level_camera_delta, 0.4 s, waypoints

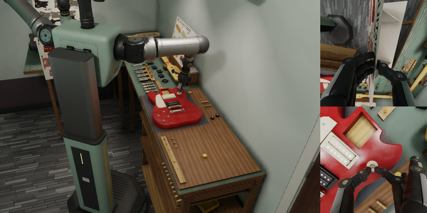R 162 1034 1643, -15 98 14, 42 -6 91, 4, tips 0 -14 145, 23 89 140, 0 8 146, -23 78 145. L -599 721 1793, -3 100 7, -42 -8 91, 0, tips 0 9 144, 23 -6 146, 0 -6 146, -23 -6 146. Base. Camera 1122, 1 59 81, 100 -2 0

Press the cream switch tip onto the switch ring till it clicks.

R500501500499500501496t500507498i500500500m500490495r500500500 L500499500500500500500t500478487i500513494m500515492r500513494 B500500500
